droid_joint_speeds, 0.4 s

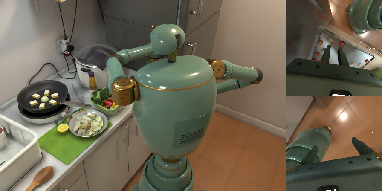R joints -17 74 -36 136 50 -77 85, 182 -321 711, 0 0 -100, 0 -100 0, 110. L joints 95 -5 -90 77 120 -109 -17, 452 -98 926, 0 0 -100, -71 70 0, 23. Torso joints 286. Base. Camera -798 551 1869, 71 -33 -61, -41 -91 1

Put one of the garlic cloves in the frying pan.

[0.00, 0.00, 0.00, 0.00, 0.00, 0.00, 0.00, 0.00, 0.07, -0.04, -0.11, -0.06, 0.04, 0.13, 0.64, 0.83, 0.000, 0.000, 0.000, 0.000]
